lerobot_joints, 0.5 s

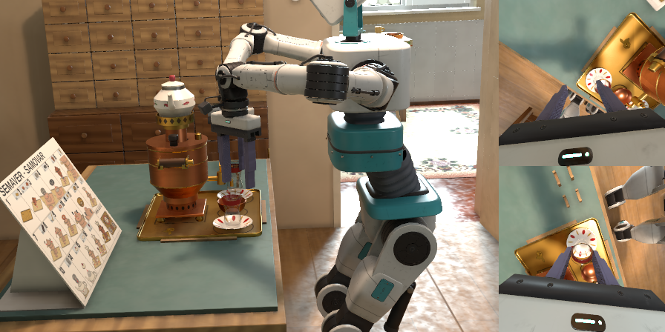R joints 105 14 -106 98 -77 76 21, 414 -10 123, 0 1 -100, -87 50 0, 52. L joints 117 63 -112 118 102 -87 -82, 390 283 166, 0 0 -100, 71 -70 0, 72. Torso joints 330. Base. Camera 328 1913 675, 2 -96 -28, -100 -1 -4
{"right_j1.pos": 105.2, "right_j2.pos": 13.9, "right_j3.pos": -106.0, "right_j4.pos": 98.2, "right_j5.pos": -76.7, "right_j6.pos": 75.7, "right_j7.pos": 20.5, "right_grip.pos": 40, "left_j1.pos": 117.0, "left_j2.pos": 63.2, "left_j3.pos": -111.9, "left_j4.pos": 118.5, "left_j5.pos": 101.6, "left_j6.pos": -86.5, "left_j7.pos": -82.1, "left_grip.pos": 56, "t1.pos": 329.5, "forward.pos": 0.0, "left.pos": 0.0, "turn_left.pos": 0.0}

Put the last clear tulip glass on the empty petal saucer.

{"right_j1.pos": 103.4, "right_j2.pos": 14.0, "right_j3.pos": -107.2, "right_j4.pos": 98.3, "right_j5.pos": -78.6, "right_j6.pos": 73.8, "right_j7.pos": 20.7, "right_grip.pos": 56, "left_j1.pos": 117.0, "left_j2.pos": 63.1, "left_j3.pos": -111.9, "left_j4.pos": 118.5, "left_j5.pos": 101.6, "left_j6.pos": -86.5, "left_j7.pos": -82.0, "left_grip.pos": 56, "t1.pos": 329.5, "forward.pos": 0.0, "left.pos": 0.0, "turn_left.pos": 0.0}
